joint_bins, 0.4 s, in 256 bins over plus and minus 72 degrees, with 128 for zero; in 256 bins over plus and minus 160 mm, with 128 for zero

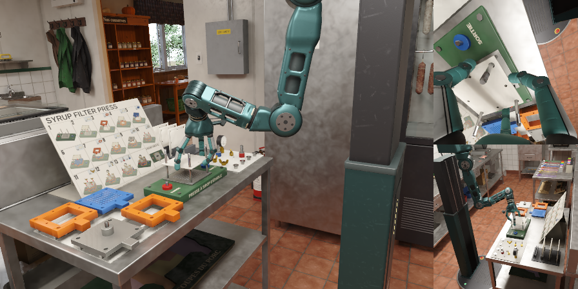R joints -25 2 112 -42 -102 -112, 397 62 83, 2 -2 -100, -54 84 -3, 93, tips 0 -67 152, 12 7 150, -72 42 151. Torso joints 831. Base. Camera -231 902 435, 53 -80 -27, -84 -54 -4

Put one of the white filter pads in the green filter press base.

128 126 117 129 138 137 135 128 128 128 128 128 128 128 128 128 128 128 128 128
